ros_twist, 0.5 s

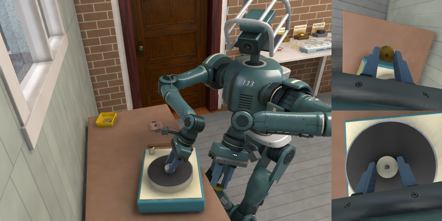R 518 65 130, 46 -17 -87, -37 -93 -1, 39. L 487 313 230, 44 9 -89, 86 -31 40, 27. Base. Camera 886 733 818, -42 -76 -50, -86 51 -6

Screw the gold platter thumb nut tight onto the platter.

right_twist: {linear: {x: 0.000, y: 0.000, z: -0.004}, angular: {x: 0.00, y: 0.00, z: 0.00}}
right_gripper: {position: 0.054}
left_twist: {linear: {x: 0.000, y: 0.000, z: 0.000}, angular: {x: 0.00, y: 0.00, z: 0.00}}
left_gripper: {position: 0.000}
cmd_vel: {linear: {x: 0.000, y: 0.000}, angular: {z: 0.000}}
